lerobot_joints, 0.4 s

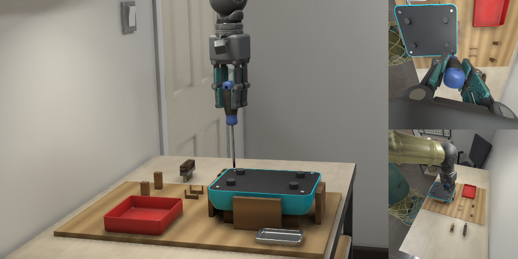R joints 151 16 38 102 -31 -66 156, 679 -40 1108, 0 1 -100, 93 -37 -1, 31. Torso joints 529. Base. Camera 395 1362 1339, 25 -95 -20, -97 -25 -4
{"j1.pos": 151.2, "j2.pos": 15.7, "j3.pos": 37.7, "j4.pos": 102.1, "j5.pos": -31.4, "j6.pos": -65.5, "j7.pos": 155.6, "grip.pos": 27, "t1.pos": 529.4, "forward.pos": 0.0, "left.pos": 0.0, "turn_left.pos": 0.0}

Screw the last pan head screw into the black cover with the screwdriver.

{"j1.pos": 146.4, "j2.pos": 21.2, "j3.pos": 46.5, "j4.pos": 101.8, "j5.pos": -40.2, "j6.pos": -71.2, "j7.pos": 123.7, "grip.pos": 0, "t1.pos": 529.8, "forward.pos": 0.0, "left.pos": 0.2, "turn_left.pos": 0.0}
